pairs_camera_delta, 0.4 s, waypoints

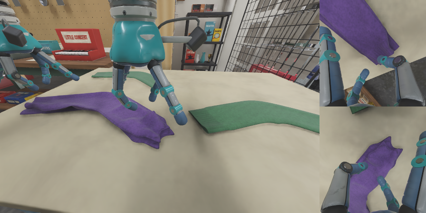R -34 -12 218, 0 82 57, -75 38 -55, 30, tips 0 -22 123, 97 0 108, 0 22 123, -96 0 108. L -325 -64 289, 0 83 56, 17 56 -81, 28, tips 0 21 123, 92 0 112, 0 -19 122, -94 0 110. Base. Head 0 34. Camera 284, 0 -82 -57

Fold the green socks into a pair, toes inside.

R: position x=+9 y=-57 z=+65 rotation rx=+0.1 ry=-1.0 rz=-0.6 grip=-7 thumb thumb_x=+0 thumb_y=+0 thumb_z=+0 index index_x=+0 index_y=+0 index_z=-1 middle middle_x=+0 middle_y=-2 middle_z=+0 ring ring_x=+0 ring_y=+0 ring_z=-1 | L: position x=+10 y=-59 z=+68 rotation rx=+0.1 ry=-0.5 rz=-0.2 grip=-1 thumb thumb_x=+0 thumb_y=-1 thumb_z=+0 index index_x=+4 index_y=+0 index_z=-4 middle middle_x=+0 middle_y=-1 middle_z=+1 ring ring_x=+0 ring_y=+0 ring_z=-1 | base forward=-1 left=+0 turn_left=+0.0
